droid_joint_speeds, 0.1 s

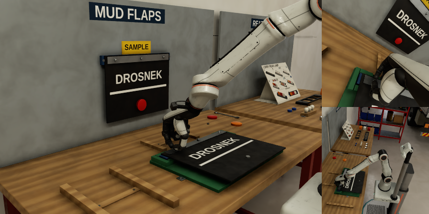R joints -15 12 121 -59 24 69, 624 106 46, 1 1 -100, 97 -24 1, 0, tips 24 51 155, 26 80 158, 9 61 105, -14 57 93, -30 55 84. Torso joints 508. Base. Camera -71 893 460, 68 -70 -23, -72 -70 1

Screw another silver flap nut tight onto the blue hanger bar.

[-0.12, 0.04, -0.06, -0.22, 0.40, 0.44, 1.00, 0.008, 0.030, -0.006, 0.010, 0.021, -0.010, 0.000, 0.000, 0.000, 0.000, 0.000, 0.000, 0.000, 0.000, 0.000, 0.000, 0.000, 0.000, 0.00]
